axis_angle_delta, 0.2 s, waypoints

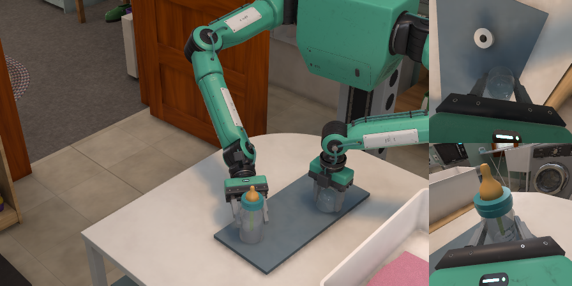R 775 135 74, 64 69 -34, 74 -68 0, 61. L 548 225 37, 1 -1 -100, 1 100 -1, 57. Base. Camera 1698 809 1065, -63 -54 -55, -64 77 -2

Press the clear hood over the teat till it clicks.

right position: 0.0 0.0 -0.1; rotation: -0.14 0.95 0.26 0.1; gripper: 4.5
left position: 2.7 -1.1 3.6; rotation: 0.23 -0.15 0.96 1.6; gripper: 4.5
base: 0.0 0.0 0.0
